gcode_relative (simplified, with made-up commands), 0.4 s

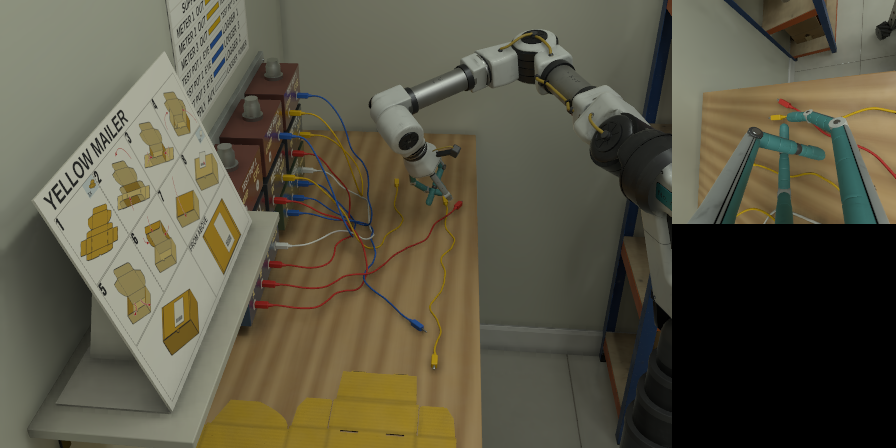R 245 -615 66, -51 -35 -79, 65 44 -62, 38, tips 0 53 154, 10 6 200, -9 6 200. Base. Camera 891 945 1038, -20 -82 -53, -97 25 -3

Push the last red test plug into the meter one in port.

G91 G1 X-21.8 Y-6.9 Z-27.9 A0.1 B0.0 C6.4 S37.3
